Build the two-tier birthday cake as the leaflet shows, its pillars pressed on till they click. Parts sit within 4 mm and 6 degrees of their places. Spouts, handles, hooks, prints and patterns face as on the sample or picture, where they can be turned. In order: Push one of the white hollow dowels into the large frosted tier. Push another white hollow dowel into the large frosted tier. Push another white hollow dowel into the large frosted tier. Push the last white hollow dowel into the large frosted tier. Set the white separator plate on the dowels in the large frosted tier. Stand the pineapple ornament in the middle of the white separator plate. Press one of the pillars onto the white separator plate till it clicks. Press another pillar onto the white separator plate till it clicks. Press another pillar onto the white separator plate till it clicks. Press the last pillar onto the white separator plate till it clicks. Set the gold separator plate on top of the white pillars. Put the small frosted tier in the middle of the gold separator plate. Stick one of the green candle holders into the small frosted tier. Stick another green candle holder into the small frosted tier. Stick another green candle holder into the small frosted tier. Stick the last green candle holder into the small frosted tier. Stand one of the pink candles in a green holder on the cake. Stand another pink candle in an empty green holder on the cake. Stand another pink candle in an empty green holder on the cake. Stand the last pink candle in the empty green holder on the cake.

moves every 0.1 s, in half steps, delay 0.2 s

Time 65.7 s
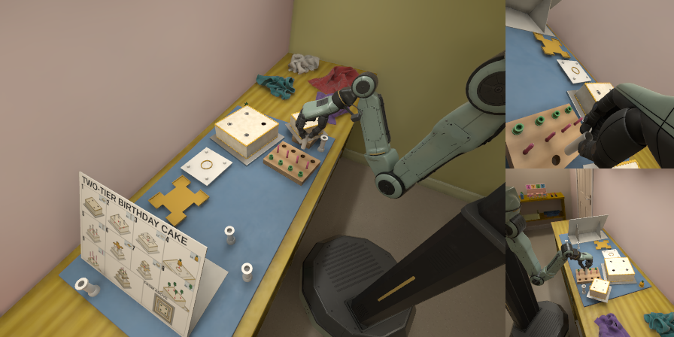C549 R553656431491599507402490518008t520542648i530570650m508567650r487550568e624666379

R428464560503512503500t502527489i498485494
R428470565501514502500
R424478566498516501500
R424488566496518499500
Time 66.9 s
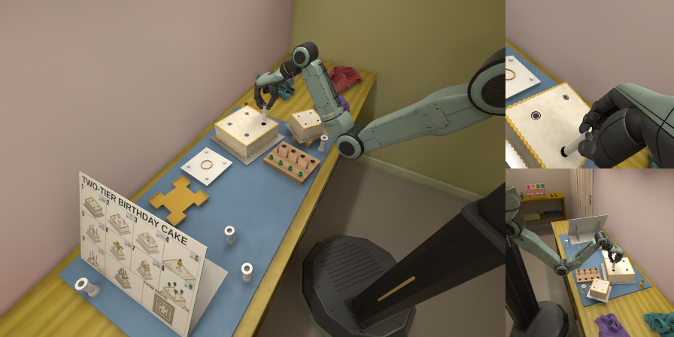C549 R515648465497600501412497548006t520543648i532570650m508566649r487551567e591647408

hold
hold
R502508499503500501500
R502514499503500503500
R501518497504500505500
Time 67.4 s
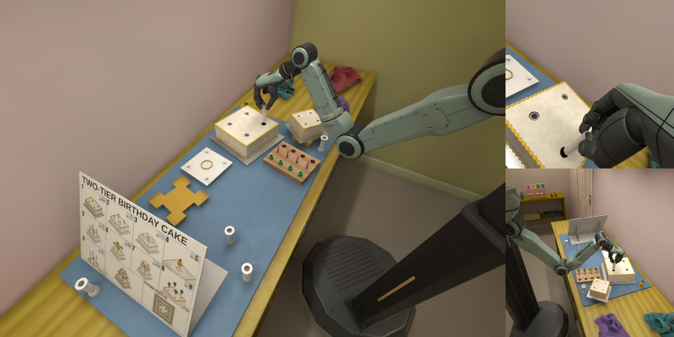C549 R514649466497600501413497549006t520543648i532570650m508566649r487551567e591647408

R500516500
R500518500501500502500
R500520500
R502526499
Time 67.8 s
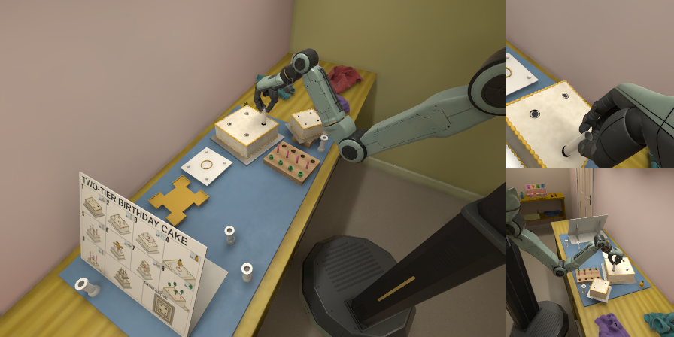C549 R514652466495600504413494549006t520543648i532570650m508566649r487551567e594650405

R500528500
R500528500t502526490i496484494
R500522500
hold
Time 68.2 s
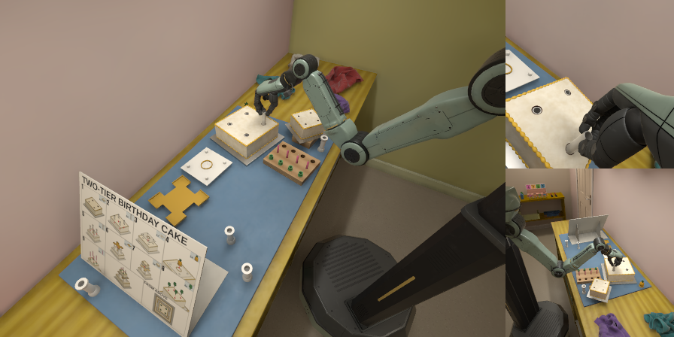C549 R515656466494600504413493549006t520543648i532570650m508566649r487551567e596652403

hold
R500502500
hold
R500504500
R500514500
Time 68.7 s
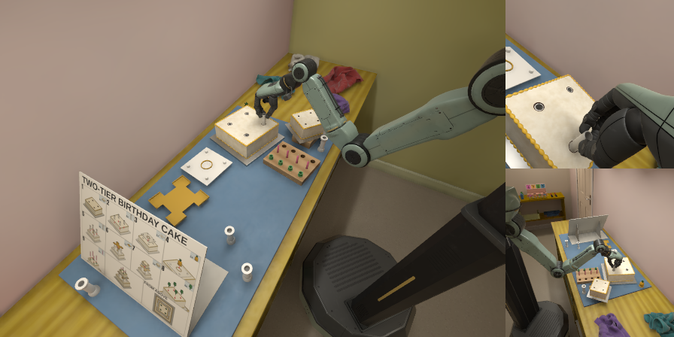C549 R514660466494600504413493549006t520543648i532570650m508566649r487551567e597652402

R500526500
R500534500
R502534499
R500526500
